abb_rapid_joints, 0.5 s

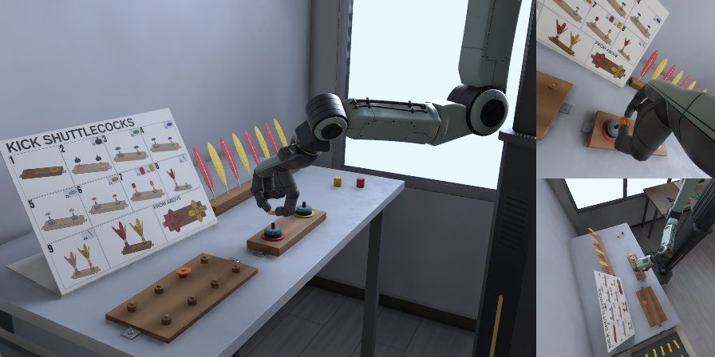R joints -78 -5 102 -34 -83 68, 274 378 913, 0 0 -100, 98 17 0, 9, tips 23 36 129, 24 74 132, 8 53 79, -13 50 70. Torso joints 832. Base. Camera -632 945 1344, 81 -49 -31, -52 -85 1
MoveAbsJ [-77.5,-4.8,101.7,-34.5,-82.5,67.7], vmax, fine, tool0;
g_MoveTo 8.5;
Set_thumb [22.8,35.5,128.8];
Set_index [24.1,73.8,131.6];
Set_middle [8.2,52.6,78.5];
Set_ring [-13.4,50.0,69.8];
Set_torso [832.4];
Set_base [0.0,0.0,0.0];

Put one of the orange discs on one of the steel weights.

MoveAbsJ [-81.3,-4.2,95.6,-41.5,-80.5,73.6], vmax, fine, tool0;
g_MoveTo 0.0;
Set_thumb [22.5,37.2,127.2];
Set_index [24.8,69.0,129.5];
Set_middle [8.1,52.6,78.4];
